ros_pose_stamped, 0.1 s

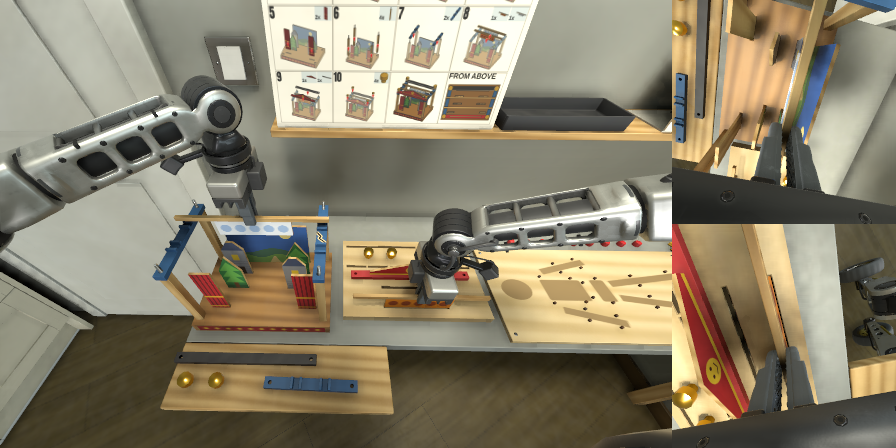R 364 -227 74, 0 0 -100, -99 14 0, 7. L 485 110 239, 0 0 -100, 99 -14 0, 7. Base. Head -7 47. Camera 119 -10 592, 68 -8 -73, -12 -99 0
right_pose: {position: {x: 0.3643, y: -0.2271, z: 0.0741}, orientation: {x: 0.656, y: -0.754, z: 0.002, w: 0.000}}
right_gripper: {position: 0.0069}
left_pose: {position: {x: 0.4847, y: 0.1102, z: 0.2387}, orientation: {x: 0.753, y: 0.658, z: -0.002, w: 0.001}}
left_gripper: {position: 0.0069}
base: {forward: 0.0000, left: 0.0000, turn_left: 0.000}
head: {pan: -0.121, tilt: 0.821}

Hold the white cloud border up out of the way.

right_pose: {position: {x: 0.3643, y: -0.2271, z: 0.0691}, orientation: {x: 0.656, y: -0.754, z: 0.002, w: 0.000}}
right_gripper: {position: 0.0000}
left_pose: {position: {x: 0.4847, y: 0.1101, z: 0.2387}, orientation: {x: 0.753, y: 0.658, z: -0.002, w: 0.001}}
left_gripper: {position: 0.0000}
base: {forward: -0.0001, left: 0.0000, turn_left: 0.000}
